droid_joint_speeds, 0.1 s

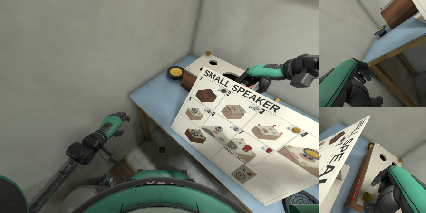R joints 79 95 -79 120 96 -48 -13, 429 -335 174, -1 0 -100, 81 58 -1, 25, tips 15 19 124, 15 74 125, 6 44 74, -10 40 66, -21 39 60. L joints -32 33 -7 128 14 -22 7, 369 166 -6, 39 -15 -91, -84 35 -41, 46, tips 15 -17 124, 21 -77 125, 4 -77 125, -13 -77 121, -27 -79 109. Torso joints 263. Base. Head 0 50. Camera 122 -10 527, 56 1 -83, 0 -100 -1

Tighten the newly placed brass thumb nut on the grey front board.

[0.00, -0.08, 0.01, -0.20, 0.49, -0.17, -0.83, 0.74, 0.000, 0.000, 0.000, 0.000, 0.000, 0.000, 0.000, 0.000, 0.000, 0.000, 0.000, 0.000, 0.000, 0.000, 0.000, 0.00, 0.00, 0.00, 0.00, 0.00, 0.00, 0.00, 0.52, 0.000, 0.000, 0.000, 0.000, 0.000, 0.000, 0.000, 0.000, 0.000, 0.000, 0.000, 0.000, 0.000, 0.000, 0.000, 0.000, 0.000, 0.000, 0.00, 0.00, 0.00]
